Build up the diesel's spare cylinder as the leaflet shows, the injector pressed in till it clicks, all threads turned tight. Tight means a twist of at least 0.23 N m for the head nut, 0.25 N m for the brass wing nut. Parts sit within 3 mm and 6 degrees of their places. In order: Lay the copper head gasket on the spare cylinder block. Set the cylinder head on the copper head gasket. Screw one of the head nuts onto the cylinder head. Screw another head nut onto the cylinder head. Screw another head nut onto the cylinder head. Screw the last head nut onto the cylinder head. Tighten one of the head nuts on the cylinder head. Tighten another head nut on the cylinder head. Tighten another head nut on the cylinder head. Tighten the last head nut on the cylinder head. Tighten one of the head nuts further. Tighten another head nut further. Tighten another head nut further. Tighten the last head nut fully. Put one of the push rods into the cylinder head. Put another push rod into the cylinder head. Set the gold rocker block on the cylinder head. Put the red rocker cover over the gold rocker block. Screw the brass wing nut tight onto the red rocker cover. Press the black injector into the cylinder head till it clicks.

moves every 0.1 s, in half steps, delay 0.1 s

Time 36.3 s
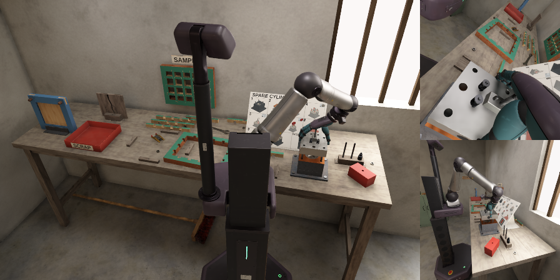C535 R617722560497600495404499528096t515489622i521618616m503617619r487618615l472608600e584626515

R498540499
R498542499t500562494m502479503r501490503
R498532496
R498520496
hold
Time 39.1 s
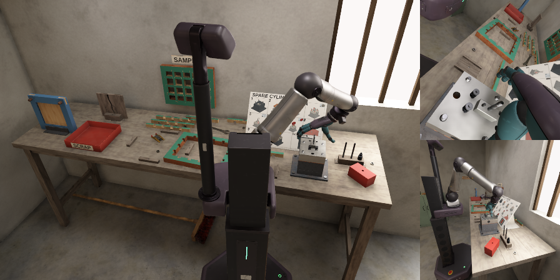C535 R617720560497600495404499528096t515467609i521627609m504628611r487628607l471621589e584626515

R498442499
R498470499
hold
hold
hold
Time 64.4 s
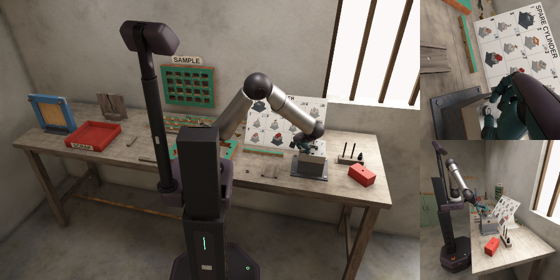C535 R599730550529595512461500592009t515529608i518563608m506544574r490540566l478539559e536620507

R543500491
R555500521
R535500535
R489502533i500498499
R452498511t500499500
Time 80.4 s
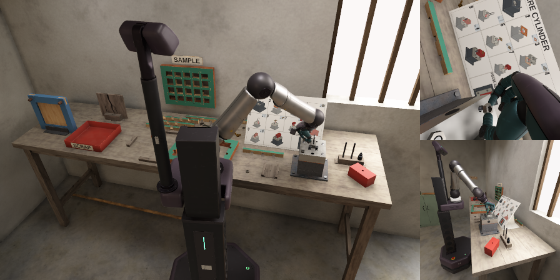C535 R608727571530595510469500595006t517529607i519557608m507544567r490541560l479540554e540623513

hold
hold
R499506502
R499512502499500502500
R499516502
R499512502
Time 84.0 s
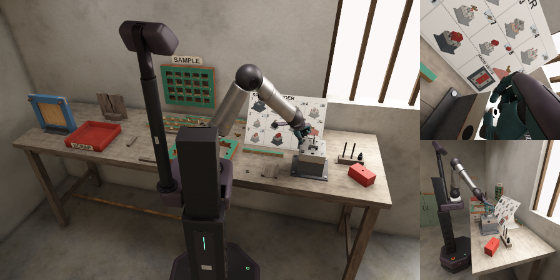C535 R604729570530595491529500596008t517530607i518564608m507543573r490542564l478539559e530617518

R558500493r500499501
R537500515
R495500536i501497499r500499501
R453498528i500499499
R440498504
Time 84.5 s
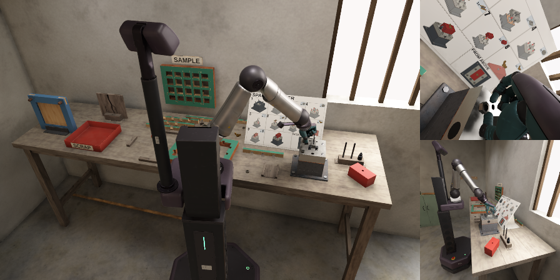C535 R611729571530595491529500596009t516529607i518563608m507543574r490540565l478539559e533619520

R458498480
R500498465t503502499i500500501
R542500472
R558500493
R540502515
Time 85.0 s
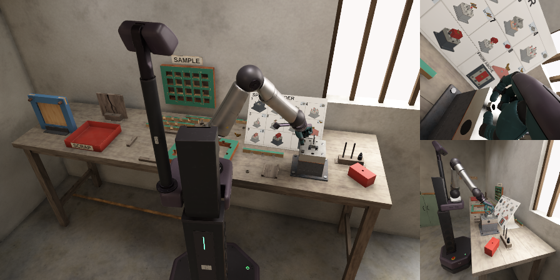C535 R608729568530595491528500596009t518531606i518566609m507543574r490540566l478539559e531617516

R495502536
R452498530
R440498504
R458498480
R501498463
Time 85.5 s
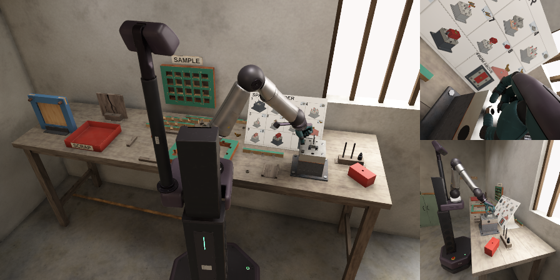C535 R605729571530595491529500596009t517529607i518563608m507543574r490540566l478539559e531617518

R543500470
R558500493
R540500515i500497499
R494500538
R453498528
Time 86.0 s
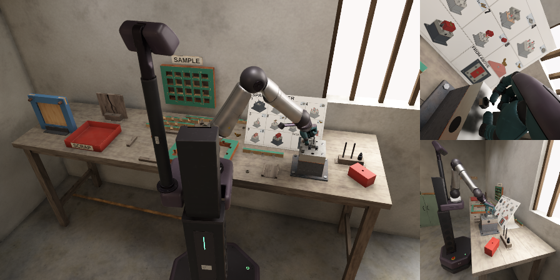C535 R612730569529595491529500596007t518531606i518563608m507543574r490540566l478539559e534619518

R439498505
R458498480
R501498463
R543500470e516510505
R558500493e526518523
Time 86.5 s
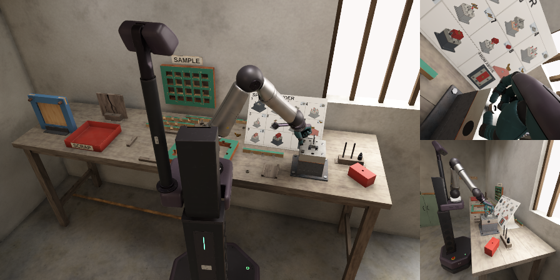C535 R605729569529595492528500596008t518531607i518564608m507543574r490540566l478539559e531617516

R540500515
R495500536
R452498530
R440498504
R458500480
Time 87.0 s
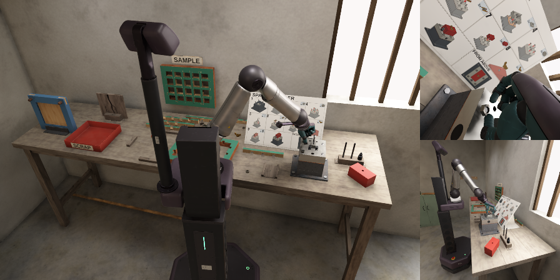C535 R608730571530595491529500596010t514528608i518563608m507543574r490540566l478539559e533618519

R501500463
R543500470
R557500494
R540500515
R495500536
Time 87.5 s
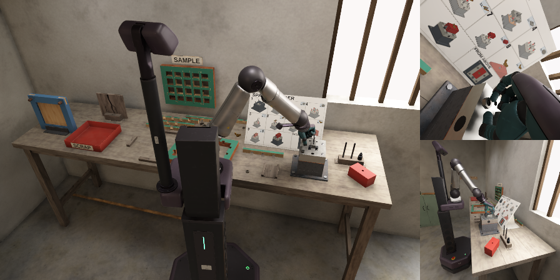C535 R611730568530595491529500596008t518531606i518564608m507543574r490540566l478539559e533618517

R453498528
R439498505
R458498480
R503498464
R543500470
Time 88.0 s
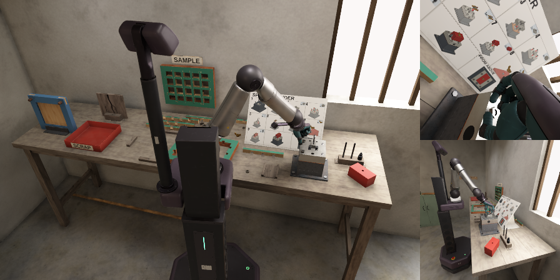C535 R604730570530595491529500596008t518530607i518563608m507543574r490540566l478539559e531617517

R558500493
R538500514
R493500535
R452498530
R437498509
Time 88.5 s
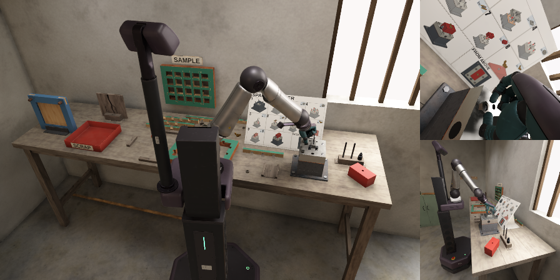C535 R610730571530595491529500596009t516529607i518563608m507543574r490540566l478539559e534619518

R443500501
R469500498
hold
hold
hold
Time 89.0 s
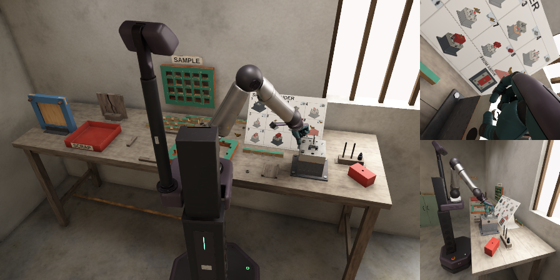C535 R602730571530595491529500596007t518531606i518563608m507543574r490540566l478539559e530617516

R498498499
R500498496
R515498479
R533498464
R551500472
R559500495
R539500516t499500500
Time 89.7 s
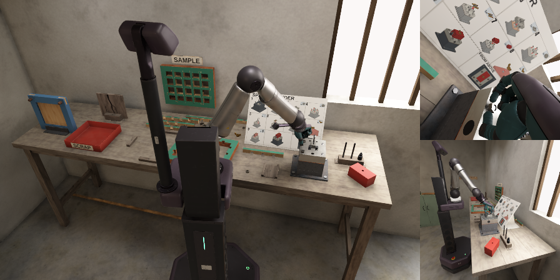C535 R606730569529595492528500596009t518531606i518566608m507543574r490540566l478539559e532617515

R494500538
R452498530e477488512
R438498503
R458500480t505502499
R501500463t505503498
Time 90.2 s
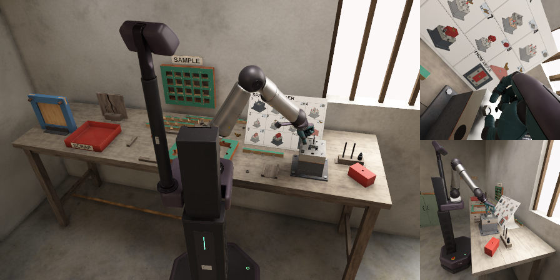C535 R607730571530595491529500596010t514528607i518563608m507543574r490540566l478539559e531618518

R543500470t501501499
R557500494
R540500515
R495500536
R453498528
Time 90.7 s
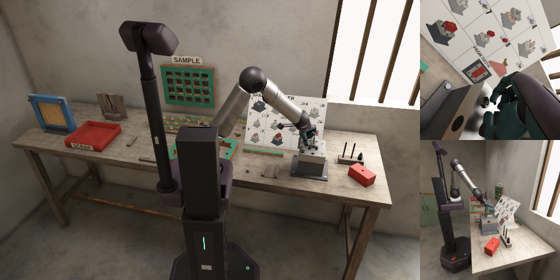C535 R611730569530595491529500596007t518531606i518564608m507543574r490540566l478539559e534619518

R439498505
R457500482
R500498465t504502499
R543500470t501500500
R557500494
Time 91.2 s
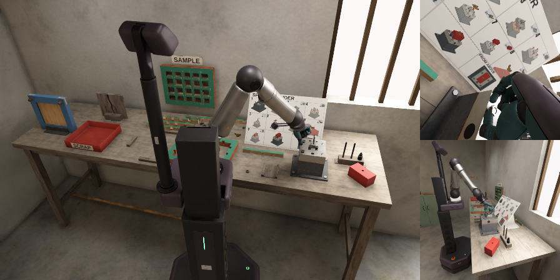C535 R605730569530595491529500596007t518531606i518563608m507543574r490540566l478539559e531617515

R537500515t499500500
R493500535
R453498528
R440498504
R460498481t504502499
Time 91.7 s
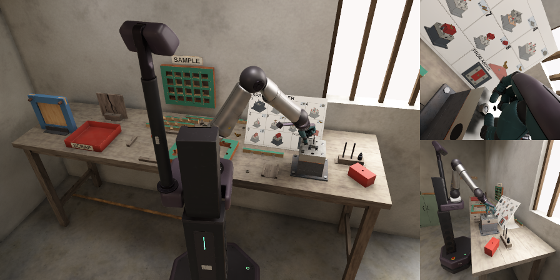C535 R610730571530595491529500596009t514529607i518563608m507543574r490540566l478539559e533619518

R501498463t504502499
R543500470t501501500
R557500494
R540500515t499500500
R494500538
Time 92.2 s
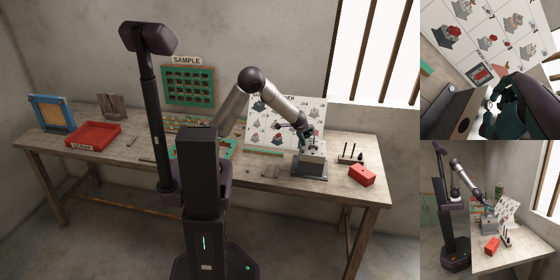C535 R609730568530595491529500596008t518531607i518565608m507543574r490540566l478539559e533619516

R452498530
R439498505
R458500480t505502498
R501500463t505503498e498496485
R543500470t501501500e517510503
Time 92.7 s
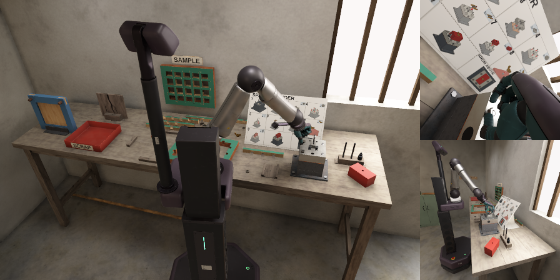C535 R604730571530595491529500596008t517530607i518563608m507543574r490540566l478539559e531617516

R557500494
R540500515
R493500535
R452496530
R439496505
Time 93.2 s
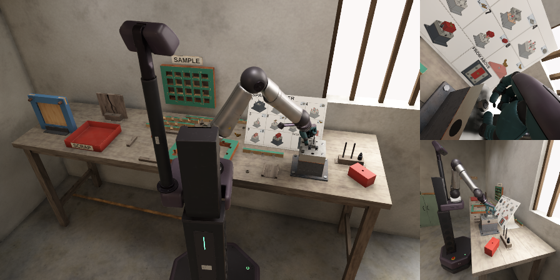C535 R611730570530595491529500596008t517530607i518563608m507543574r490540566l478539559e534619518

R458498480t504502498
R500500465t505503498
R543500470t501501499
R556500492
R534500502
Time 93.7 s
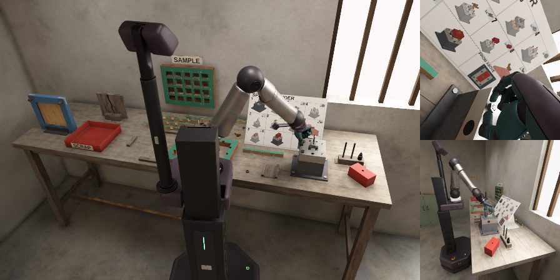C535 R606730569529595492528500596008t518531606i518566608m507543574r490540566l478539559e532618515

R490500513
R472498511
R478498506
R492498502
hold
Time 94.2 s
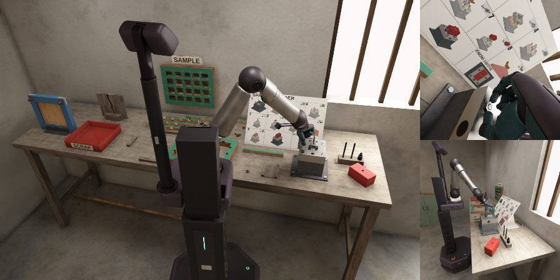C535 R608730569530595491529500596007t518531606i518563608m507543574r490540566l478539559e533618516

hold
hold
Rt499494501i499506500
hold
Rt499495500
Ri500501500
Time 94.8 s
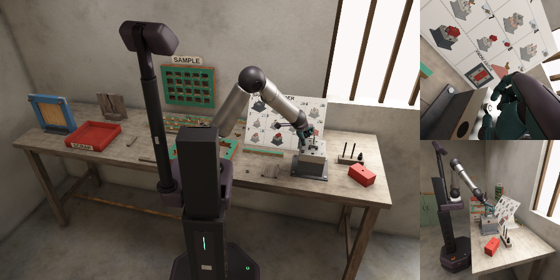C535 R608730570530595491529500596015t517526607i517569608m507543574r490540566l478539559e532618516

R498490499
R498474499
R494450499
R488426497499498502500
R463426492501492505500
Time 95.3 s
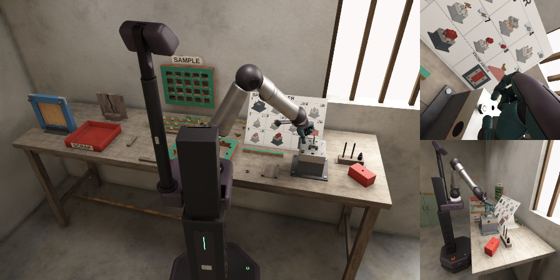C535 R607725570530595491529500596016t517525606i517569608m507543574r490540566l478539559e530617517

R428450485502482508500
R399490477503474511500
R386526476503470514500
R383550477502470515500
R383562477501470517500
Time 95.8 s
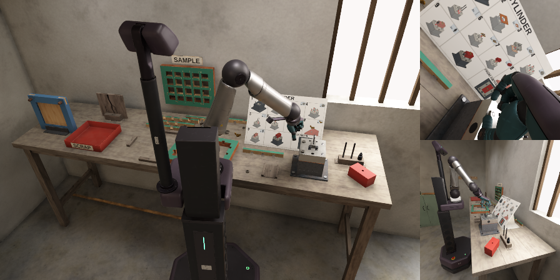C535 R590720566524597497514500599016t517525606i517569608m507543574r490540566l478539559e517611515

R383564477500472516500
R383564477500472516500
R382564479500472516500
R385564478500470516500
R385564478498470515500
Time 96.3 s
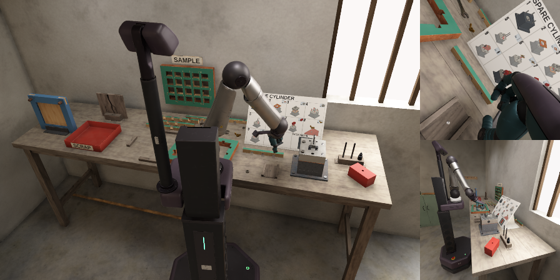C535 R565734562513599501493500600016t517525606i517569608m507543574r490540566l478539559e518611511

R385564478498470515500
R387566479496472514500e542520500
R390566481496472514500e554526499
R411564485497478512500e561532499
R441560490498486508500
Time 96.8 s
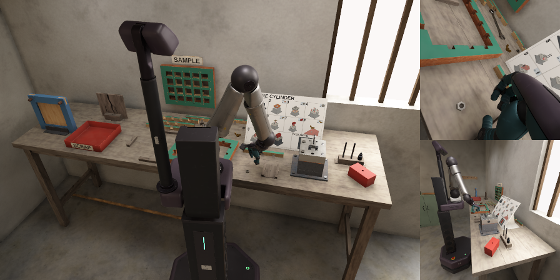C535 R541748557503600500472500596016t517525606i517569608m507543574r490540566l478539559e525614510

R471546494
R488528497
R497510498500498500500
hold
hold
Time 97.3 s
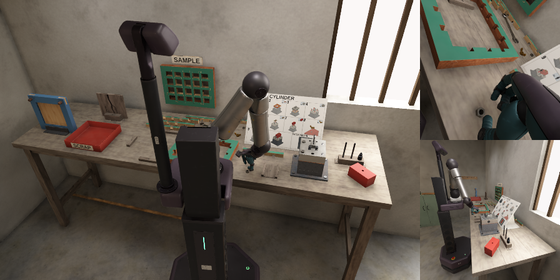C535 R535755556500600500467500594016t517525606i517569608m507543574r490540566l478539559e535620508

hold
R500500500
R500502500
R502516501
R502530504
R502544504
R501548503
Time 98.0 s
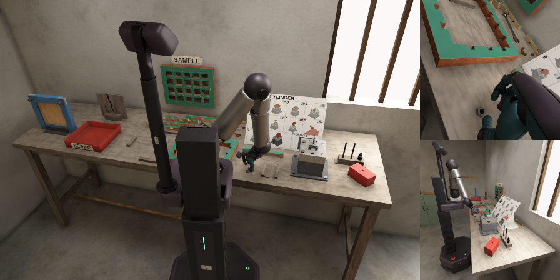C535 R535758557500600500467500594016t517525606i517569608m507543574r490540566l478539559e538622508

R500542500
R500532500
hold
hold
hold
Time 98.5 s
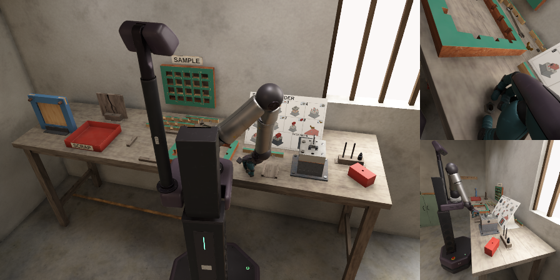C535 R536765557500600500467500594016t517525606i517568607m507543574r490540566l478539559e548631504

hold
Rt500505500i500496501
hold
hold
Ri501496501
Rt501502501
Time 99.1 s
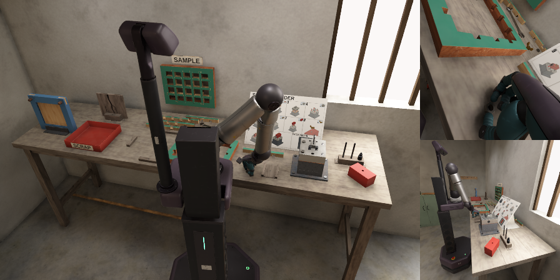C535 R535765557500600500467500594010t517529606i518565607m507543574r490540566l478539559e548631504

Ri500496501
Rt501503501i500496501
Rt500503500i500496501
Rt500499500i500500501
Rt500501499i500498499m500500499r500500499
Rt501502498i501497498m500500497r500500497l501500497
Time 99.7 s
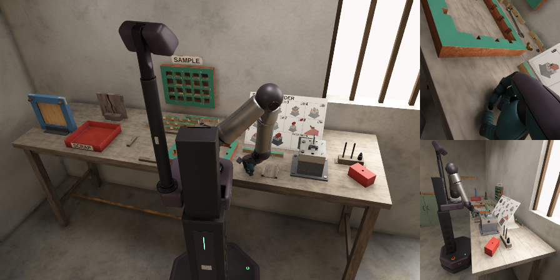C535 R535765557500600500467500594005t517531607i518561608m507543574r490540566l478539559e548630504

Rt501504499
Rm500500497r500500497
Rm500500497r500500497l500500498
R498498499i500496500m500500497l500500498
R498490499t500502499m500500497r500500497l500501498
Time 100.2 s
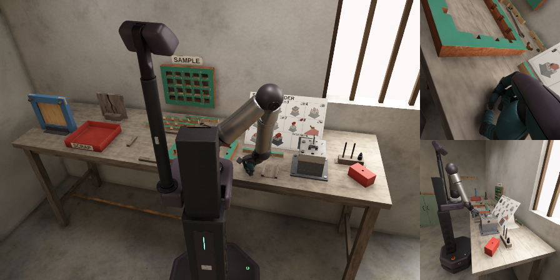C535 R536766557500600500467500594005t518532606i519561607m507544569r490540562l479539556e548631504

R498478499
R498464499i501496498m500500497r500501498l500501498
R501442498500502500500
R505414499
R520394502m500501499r500502499
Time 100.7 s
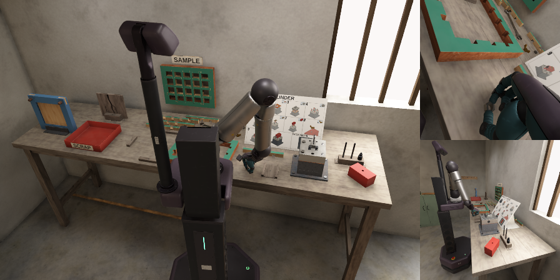C535 R536760557500600500467500594004t518532606i518560608m507544565r490540558l478541553e542625507

R537384504
R562392505
R586406505
R605424507
R619438508
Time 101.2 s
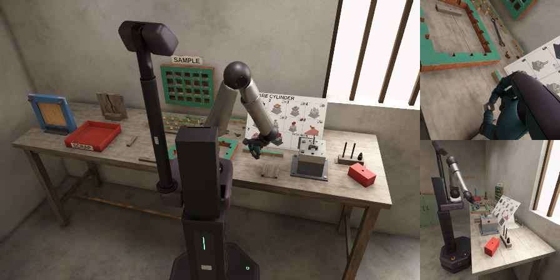C535 R545738558500600500468500595005t518532606i518560608m507544564r490542557l478541552e518611512

R623448508
R623450508
R623452508
R623452508
R623452508
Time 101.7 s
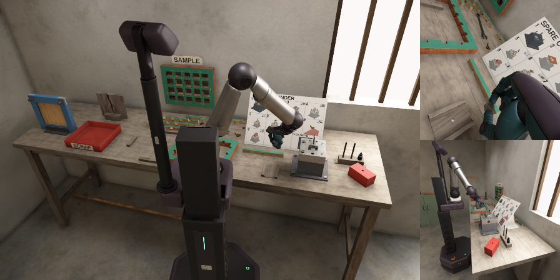C535 R571726560500600500468500595005t518532606i518560608m507545564r490542557l478541552e524613513

R623452508
R622450510
R622452510
R623452508501502498500
R623454508
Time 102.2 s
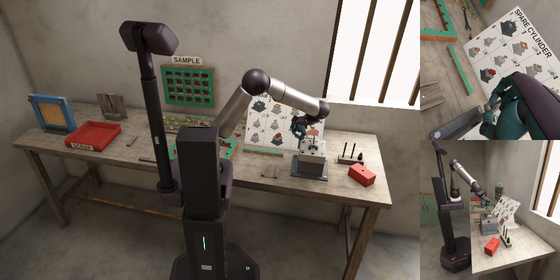C535 R598715562500600500468500595005t518532606i518560608m507545564r490542557l478541552e537621515

R622470510
R618496510
R600536508
R570576504
R537592501
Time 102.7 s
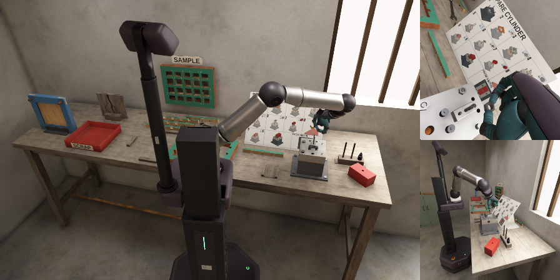C535 R623712564500600500468500595005t518532606i518560608m507545564r490542557l478541552e554637518

R513582501
R503554499
R498528499
hold
hold
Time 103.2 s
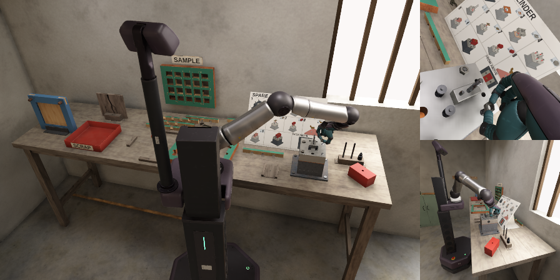C535 R628727564500600500469500595005t518532606i518560608m507545564r490542557l478541552e560646519

hold
R499506497
R501512494t499502500r499500500
R503516495
R502512497500502500500
R499506497500510500500
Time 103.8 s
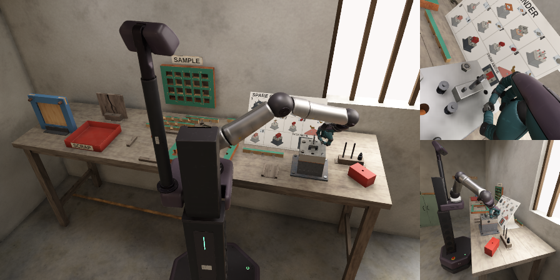C535 R629729564500600500469500595005t517532607i518560608m507545564r490542557l478541552e561647519

R498502499500518500500
R499502497500530500500
R499502497500538500500
R498500496500542500500
R498500496500544500500
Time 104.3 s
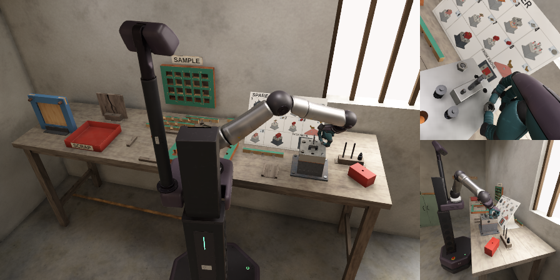C535 R629730564500600500483500599005t517532607i519560607m507545564r490542557l478541552e559644518

R498500496500546500500
R498500496500546500500
R498500496500546500500
R498498496500542500500
R498498496500530500500
